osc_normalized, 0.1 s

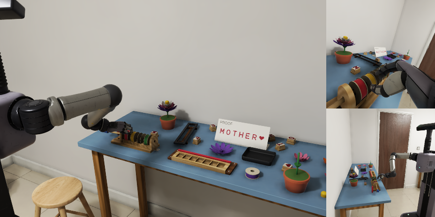R 565 -127 90, 67 -6 -74, 24 -93 29, 24, tips 13 21 105, 20 57 105, 5 58 106, -9 34 56. Base. Camera -546 -1046 740, 79 50 -35, 52 -85 -5

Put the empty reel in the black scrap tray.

[-0.008, -0.071, 0.006, 0.088, -0.013, -0.055, 0.40, 0.000, 0.000, 0.000, 0.000, 0.000, 0.000, 0.000, 0.000, 0.000, 0.000, 0.000, 0.000, 0.000, 0.000, 0.000]
